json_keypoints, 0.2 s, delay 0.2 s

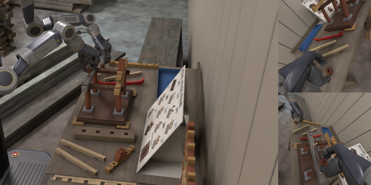R 454 -42 228, -1 0 -100, 71 71 -1, 18, tips 15 30 124, 24 62 125, 7 63 125, -10 40 62, -21 40 56. L 422 394 44, 1 0 -100, -83 56 -1, 37, tips 15 -21 124, 23 -73 125, 6 -73 125, -10 -40 64, -22 -40 59. Base. Camera 821 -1496 1026, -8 85 -52, 99 12 3
{"right": {"points": [454.9, -41.3, 348.1, 440.4, -54.8, 228.2, 466.9, -28.2, 227.9], "thumb": [15.2, 30.0, 123.7], "index": [23.6, 62.1, 125.0], "middle": [6.7, 63.2, 124.7], "ring": [-9.9, 40.0, 61.5], "little": [-21.1, 39.6, 55.6]}, "left": {"points": [421.1, 393.6, 164.2, 398.5, 409.8, 44.1, 445.7, 378.1, 44.4], "thumb": [15.1, -20.9, 124.1], "index": [23.2, -73.1, 125.5], "middle": [6.4, -72.5, 125.3], "ring": [-10.0, -40.1, 63.8], "little": [-21.8, -39.7, 58.8]}, "base": [0.0, 0.0, 0.000]}

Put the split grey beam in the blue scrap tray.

{"right": {"points": [452.1, -89.8, 379.9, 443.2, -98.0, 259.9, 459.5, -81.5, 259.9], "thumb": [16.2, 39.4, 121.3], "index": [22.5, 56.7, 123.7], "middle": [6.3, 58.3, 122.8], "ring": [-9.8, 41.1, 57.3], "little": [-20.8, 40.1, 52.2]}, "left": {"points": [427.1, 374.0, 254.3, 402.7, 387.5, 134.2, 452.4, 360.0, 134.5], "thumb": [15.2, -21.3, 124.2], "index": [23.3, -72.4, 125.6], "middle": [6.3, -71.9, 125.3], "ring": [-10.0, -40.1, 66.2], "little": [-21.6, -39.7, 59.1]}}
